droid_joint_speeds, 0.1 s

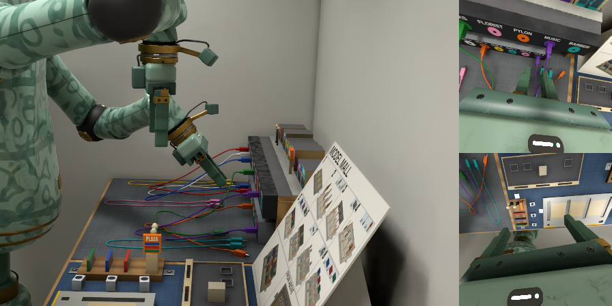R joints 114 49 -98 133 -108 104 -131, 325 -177 299, 0 0 -100, 0 -100 0, 110. L joints 37 28 -53 117 46 -103 81, 488 104 135, 64 -11 -76, -18 -98 -1, 22. Torso joints 415. Base. Camera 222 -1349 539, 19 96 -23, 98 -18 3

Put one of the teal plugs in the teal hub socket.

[0.00, -0.01, 0.00, 0.00, 0.00, 0.00, 0.01, 0.00, 0.02, -0.44, -0.23, -0.46, -0.34, 0.18, 0.00, 0.80, 0.000, 0.000, 0.000, 0.00]
